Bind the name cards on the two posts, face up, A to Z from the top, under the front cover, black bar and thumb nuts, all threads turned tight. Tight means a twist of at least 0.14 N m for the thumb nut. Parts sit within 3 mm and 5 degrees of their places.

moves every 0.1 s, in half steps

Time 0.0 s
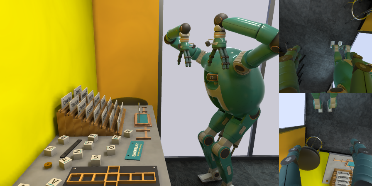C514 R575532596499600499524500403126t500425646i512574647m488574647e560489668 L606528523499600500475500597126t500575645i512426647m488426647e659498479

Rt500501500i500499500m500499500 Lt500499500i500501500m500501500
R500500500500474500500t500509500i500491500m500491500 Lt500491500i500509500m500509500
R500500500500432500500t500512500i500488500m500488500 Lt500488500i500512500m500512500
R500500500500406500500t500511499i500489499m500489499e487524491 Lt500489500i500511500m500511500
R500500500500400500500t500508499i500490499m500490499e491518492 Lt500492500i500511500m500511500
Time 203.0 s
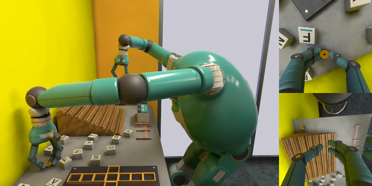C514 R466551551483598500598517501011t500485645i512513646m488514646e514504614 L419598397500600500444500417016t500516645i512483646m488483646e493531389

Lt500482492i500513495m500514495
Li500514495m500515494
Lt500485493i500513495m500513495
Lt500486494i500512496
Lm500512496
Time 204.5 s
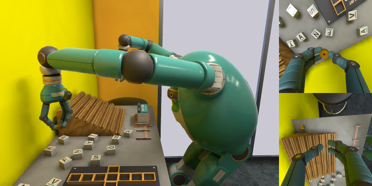C514 R466551551483598500598517501011t500485645i512513646m488514646e514504614 L428567411500600500444499417015t500515645i512484646m488483646e497514386

L554498587
L554502587500498498500t500489496m500509497
L552500586i500508498
L554500587502498498500
L554500587502496498500
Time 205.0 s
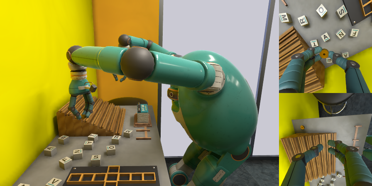C514 R466551551483599500598517501011t500485645i512513646m488514646e514504614 L441567433500600500445500417015t500515645i512483646m488483646e498512385

L554500587
L554500587500498500500t500491496i500508497m500508497
L554500587500496500500i500507497
L554500587t500492497m500507498e479486543
L552500586500498498500i500506498
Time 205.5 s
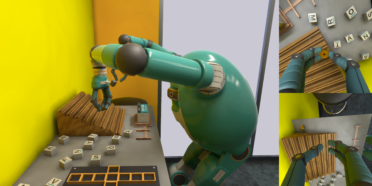C514 R466551551483598500598517501011t500485645i512513646m488514646e514504614 L457567460499600500448499415015t500515645i512484646m488483646e493510393

L552500586500496498500t500490496i500507498m500508497
L552500586
L554498587500498500500
L552500584500498500500
L552500586500496500500
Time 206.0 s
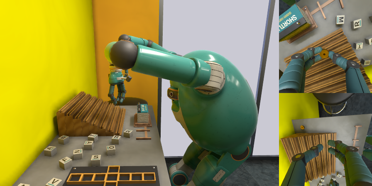C514 R466551551483598500598517501011t500485645i512513646m488514646e514504614 L471567484500600500450500413015t500515645i512483646m488483646e487507410

L552500586
L552500584500498500500
L552500584500496500500
L552500586e501484584
L552500586502498500500e505486583
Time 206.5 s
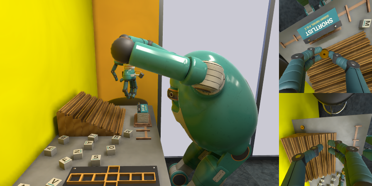C514 R466551551483599500599517501011t500485645i512513646m488514646e514504614 L485567508500600499452500412015t500515645i512483646m488483646e484504432

L543504570500498500500
L529510547
L516514524
L504506509502500500500
hold
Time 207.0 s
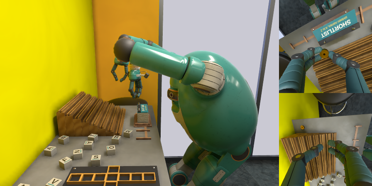C514 R466551551483598500598517501011t500485645i512513646m488514646e514504614 L491569518500600500453500412015t500515645i512483646m488483646e485505444

hold
hold
L500500500
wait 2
L509506494
L518514490
L523518488
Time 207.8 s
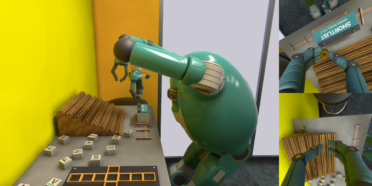C514 R466551551483598500598517501011t500485645i512513646m488514646e514504614 L493570516500600500453500412015t500515645i512483646m488483646e485505443

L522518490
L514518493
L505516497
L500514500
L500512500
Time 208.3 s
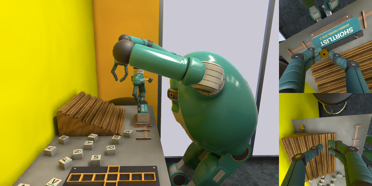C514 R466551551483598500598517501011t500485645i512513646m488514646e514504614 L496575515500600500453500412015t500515645i512483646m488483646e484507443

L500510500
L500510500
L500506500
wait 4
L500502500
hold
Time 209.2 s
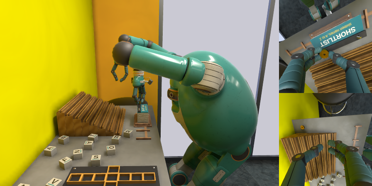C514 R466551551483598500598517501011t500485645i512513646m488514646e514504614 L496577515500600500453500412015t500515645i512484646m488483646e484508443

hold
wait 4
L500502500500544500500
L500502500500588500500
L500502500498604498500
L500502500498604498500
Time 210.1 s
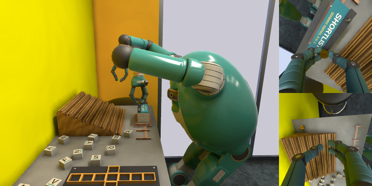C514 R466551551483598500598517501011t500485645i512513646m488514646e514504614 L496577516500600500410500456015t500515645i512484646m488483646e483511443

L500502500500604500500
L500502500500604500500
L502502500500606500500
L502502500500604498500
L502502498498604498500e499510504
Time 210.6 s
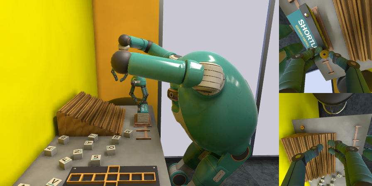C514 R466551551483598500598517501011t500485645i512513646m488514646e514504614 L496577516500600501410500543015t500516645i512484646m488483646e482516443

L502502498498604500500
L502502498500606500500t500488495
L502502498500606498500
L503502496500606498500
L503502496500604500500
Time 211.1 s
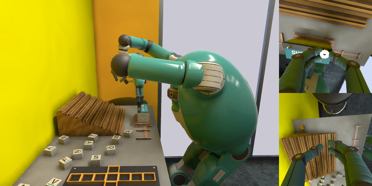C514 R466551551483599500598517501011t500485645i512513646m488514646e514504614 L496577516500600501496499600015t500516645i512484646m488484646e482519444

L501502496500604500500
L501502496498606500500
L501502496498606500500e500504502
L501502496500604498500
L501502496500604498500
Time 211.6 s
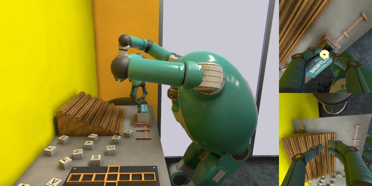C514 R466551551483598500598517501011t500485645i512513646m488514646e514504614 L497577516500600500576500565015t500516645i512484646m488484646e482521444

L501502496500604500500i500507497
L501502496498606500500
L498502498498604498500i500508497
L498502498500604498500t500487494i500509497m500509497
L498502498500604498500t500486494m500510497
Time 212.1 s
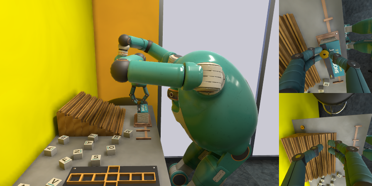C514 R466551551483598500598517501011t500485645i512513646m488514646e514504614 L497577515500600500593500462015t500515645i512484646m488484646e481524444

L498502498500604500500i500510497e500502500
L498502498500604500500t500486494
L498502500500606498500
L498502500500604498500
L498502500500606498500
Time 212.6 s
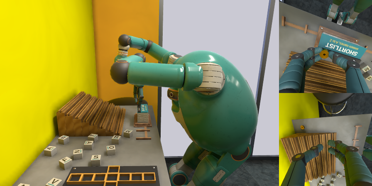C514 R466551551483598500598517501011t500485645i512513646m488514646e514504614 L496577515500600500520500402014t500515645i512484646m488483646e481526443

L500502502500598500500
L500502502500560500500e500514502
L502502500500520500500
hold
hold
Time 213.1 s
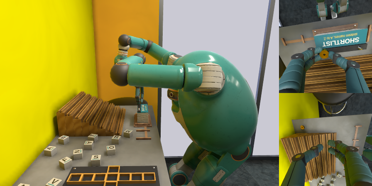C514 R466551551483598500598517501011t500485645i512513646m488514646e514504614 L496578515500600501482500402014t500515645i512484646m488483646e481528443

L500498500498498500500t500490496i500507498m500507498
L500494500498496500500t500497499i500502499m500503499
L502494500500494500500t500501500i500499500m500499500
L502496500500486500500t500502500i500498500m500498500
L500498500500450500500t500503500i500497500m500497500
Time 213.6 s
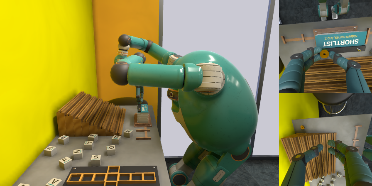C514 R466551551483598500598517501011t500485645i512513646m488514646e514504614 L496577515500600500493500400019t500517645i512482646m488481647e481527443

L500500500500412500500t500503500i500496500m500496500
L502500500500396502500
L502500500500394502500m500499500
L502500502500394500500t500503500
L500500502500394500500
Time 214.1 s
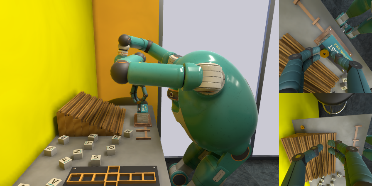C514 R466551551483598500598517501011t500485645i512513646m488514646e514504614 L497577515500600500579500439026t500521645i512478646m488478647e481526444

L500500502500392502500m500499500
L500500500500392502500
L500500500500392502500t500501500
L500500502500392502500
L500500502500394502500
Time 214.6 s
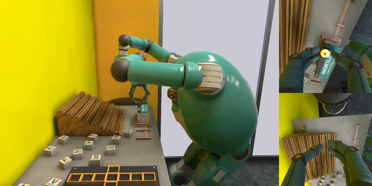C514 R466551551483598500598517501011t500485645i512513646m488514646e514504614 L497577516500600500593500536028t500523645i512478646m488477647e481524444

L500500502500392500500i500499500
L500500502502392500500
L498500500500392502500
L498500500500394502500
L498500502500392502500
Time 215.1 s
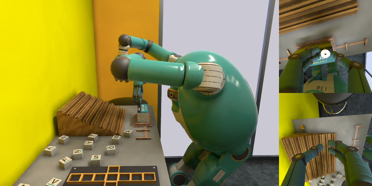C514 R466551551483598500598517501011t500485645i512513646m488514646e514504614 L496577516500600500517500598029t500523645i512477646m488477647e482522444

L498500500500392502500
L498500500500392500500
L500500500500390500500
L500500500500392502500
L498500498500394502500
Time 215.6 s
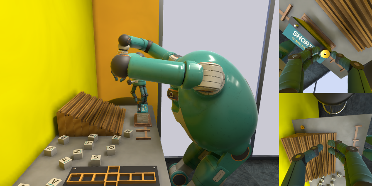C514 R466551551483598500598517501011t500485645i512513646m488514646e514504614 L496577516500600500431500573029t500523645i512477646m488477647e482520444

L498500498500394502500
L498500498500392500500
L500500498500392500500
L500500498500392502500
L500500498500390502500
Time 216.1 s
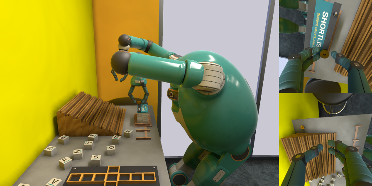C514 R466551551483598500598517501011t500485645i512513646m488514646e514504614 L496577515500600500405500470029t500523645i512477646m488477647e482516443

L500500498500392500500
L500500498500398500500
L500500500500430502500
L500500500500462502500
L502500500500476500500
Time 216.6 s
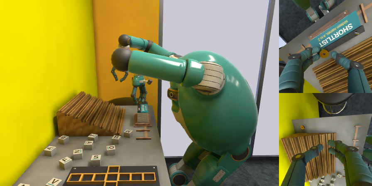C514 R466551551483598500598517501011t500485645i512513646m488514646e514504614 L496577515500600500445500417029t500523645i512477646m488477647e483513443

L500500500500478500500
L500500500500480500500
L500500500500480500500e502488498
Re500500500 L504502499500480500500e513448505
L502502498500480500500e541382519
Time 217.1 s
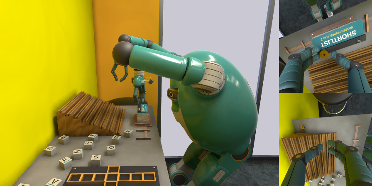C514 R466551551483599500599517501011t500485645i512513646m488514646e514504614 L497577515500600500462500408029t500523645i512477646m488477647e484508443

L496500497500478500500e558364526
L492494498502476500500e554398525
L496498499502486500500e530452514
L498500500500496500500
hold
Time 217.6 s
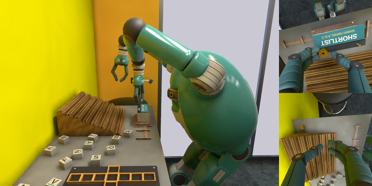C514 R466551551483599500599517501011t500485645i512513646m488514646e514504614 L496577515500600500474500404029t500523645i512477646m488477647e494486448

L500500500
Lt500497500i500503500m500503500
L502502500500502500500t500496500i500505500m500505500
L502502502500504500500t500496500m500505500
L502502502500506500500t500496500i500499500m500505500
L500500500500506500500t500499499i500502499m500502499
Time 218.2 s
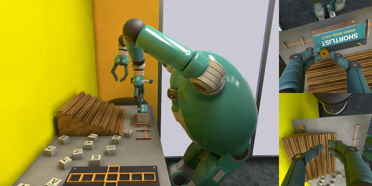C514 R466551551483598500598517501011t500485645i512513646m488514646e514504614 L496577516500600500470500404020t500518645i512480647m488482647e494487448

L500500498500504500500t500492497i500508498m500507498
L500500498500504500500t500484493i500515495m500513495
L500500500500506500500
L500500500500510500500
L500500500500544500500i500512496
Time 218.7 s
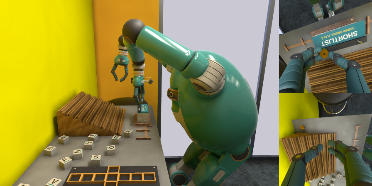C514 R466551551483598500598517501011t500485645i512513646m488514646e514504614 L496577516500600500461500408015t500515644i512482646m488484646e494487448

L500500500498582500500t500488495m500510496
L500500500498600498500
L500500500500606498500i500511496
L500502500500604498500t500486493i500513495m500512495
L502502500500604500500t500483492i500515494m500514494e490520498
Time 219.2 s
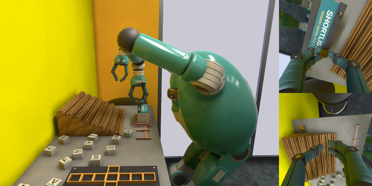C514 R466551551483598500598517501011t500485645i512513646m488514646e514504614 L496577516500600501405500469015t500515644i512483646m488484646e489495445

L502502500500604500500t500481491i500516494m500515494
L502500498498606500500t500481490i500516493m500516493
L502502500498606500500t500479490i500518493m500517493
L502502500500606498500i500517493
L502502498500604498500
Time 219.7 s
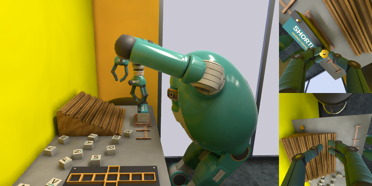C514 R466551551483598500598517501011t500485645i512513646m488514646e514504614 L496577516500600500422500563014t500515644i512484645m488485645e486502445

L502502498500604500500
L504502499498606500500e496514501
L502502498498606498500
L502500498500606498500
L502500498500606500500
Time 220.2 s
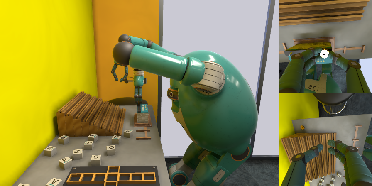C514 R466551551483598500598517501011t500485645i512513646m488514646e514504614 L497577516500600500520500598014t500515644i512484645m488485645e484508444

L502500498500606500500
L502502498500604498500t500484493i500513495m500512495e496516499
L502500498500604498500t500486495i500511497m500510497
L500500498500604500500i500511496
L500500498500606500500
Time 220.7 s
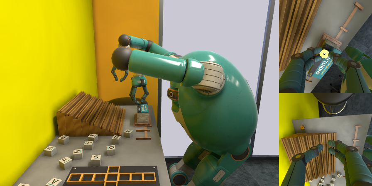C514 R466551551483598500598517501011t500485645i512513646m488514646e514504614 L497577516500600500589500546015t500515644i512483646m488484646e483513444

L500500498498606498500
L500502500498604498500t500488495i500511496m500510496e498508500
L500500500500606500500t500489496i500510497m500509497
L500500500500606498500i500509497
L500500500500604498500t500490496
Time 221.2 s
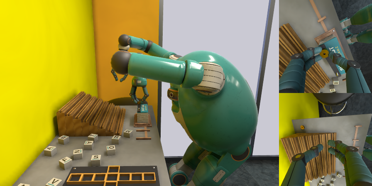C514 R466551551483598500598517501011t500485645i512513646m488514646e514504614 L497577515500600500587500450015t500516645i512483646m488484646e482516443

L500500500500606498500
L500500500500606498500t500488494i500510496m500510496e498508498
L500502500500606498500t500487494i500511496m500511496
L500502500500600500500t500486494i500512496
L500502500500564500500i500511496
